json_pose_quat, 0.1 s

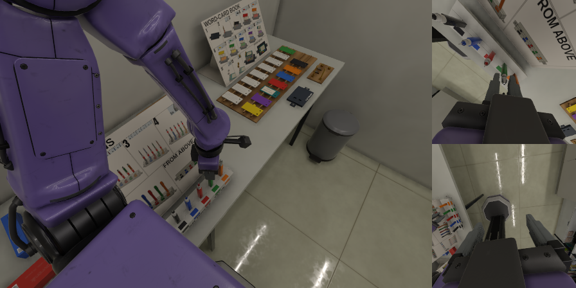R 380 -188 416, 0 0 -100, 0 -100 0, 94. L 335 227 132, 0 0 -100, 84 54 0, 21. Base. Head 36 54. Camera 109 43 670, 48 35 -81, 59 -81 0
{"right": {"position": [0.380, -0.188, 0.416], "rotation": [0.001, -1.000, -0.001, 0.000], "gripper": 0.094}, "left": {"position": [0.335, 0.227, 0.132], "rotation": [0.001, 0.479, 0.878, -0.002], "gripper": 0.021}, "base": [0.000, 0.000, 0.000], "head": [0.629, 0.943]}

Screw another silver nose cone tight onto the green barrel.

{"left": {"position": [0.335, 0.228, 0.132], "rotation": [0.000, 0.526, 0.850, -0.002]}, "head": [0.626, 0.941]}
